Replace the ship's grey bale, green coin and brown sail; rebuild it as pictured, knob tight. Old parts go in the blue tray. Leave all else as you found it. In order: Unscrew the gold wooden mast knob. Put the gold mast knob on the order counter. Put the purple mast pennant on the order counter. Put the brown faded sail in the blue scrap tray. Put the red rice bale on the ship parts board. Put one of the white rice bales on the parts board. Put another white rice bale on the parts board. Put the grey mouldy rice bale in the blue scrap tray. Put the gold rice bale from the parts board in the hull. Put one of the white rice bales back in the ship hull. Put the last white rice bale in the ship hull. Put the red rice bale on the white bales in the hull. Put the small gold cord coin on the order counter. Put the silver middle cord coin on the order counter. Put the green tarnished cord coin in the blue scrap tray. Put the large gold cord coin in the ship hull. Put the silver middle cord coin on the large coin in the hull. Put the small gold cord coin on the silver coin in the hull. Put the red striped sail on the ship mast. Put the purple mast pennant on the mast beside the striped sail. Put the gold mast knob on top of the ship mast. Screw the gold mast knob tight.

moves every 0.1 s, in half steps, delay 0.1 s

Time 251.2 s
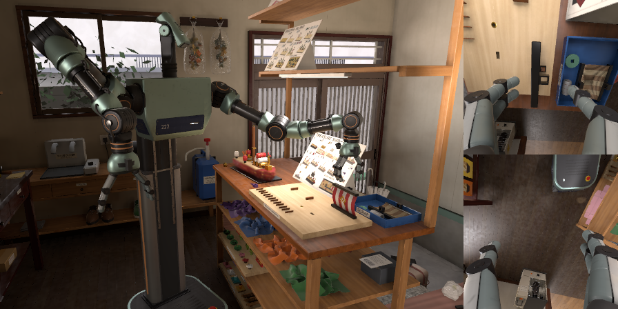C514 R423590472500600500577500563126t500425646i512574647m488574647e371475496 L620605571500600500594500534072t500550646i512462647m488459647e552560611

Lt500491500i500503500m500505500
Lt500491500
Lt500500499m500502500
Lt500497499i500504499m500505499
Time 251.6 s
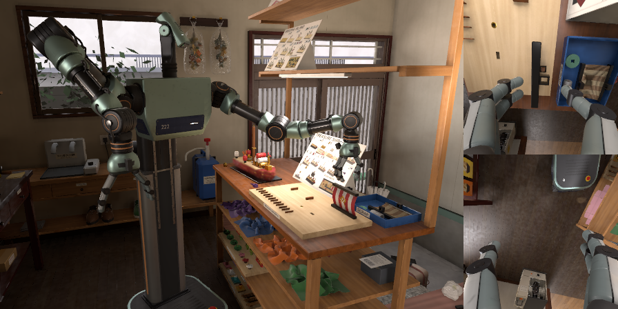C514 R423590472500600500577500563126t500425646i512574647m488574647e371475496 L620605572500600500594500533057t500539646i512465647m488465647e552560611

Lt500496500i500501500m500501500
L498514501499500498500t500495500i500502500m500502500
L497536499t500499500i500499500m500499500
L497552499t500499500
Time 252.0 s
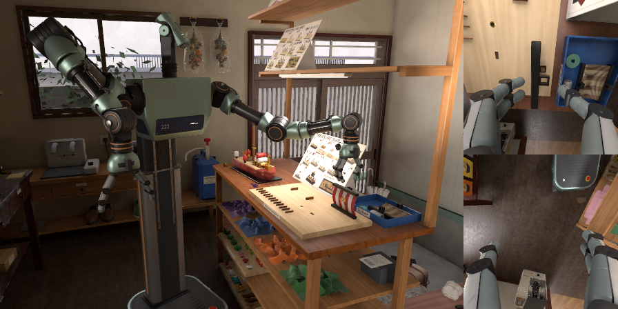C514 R423590472500600500577500563126t500425646i512574647m488574647e371475496 L620609571500600500594500533052t500536646i512467647m488467647e551561611

L498550501t500499500i500499500
L499536503
L499512503
hold
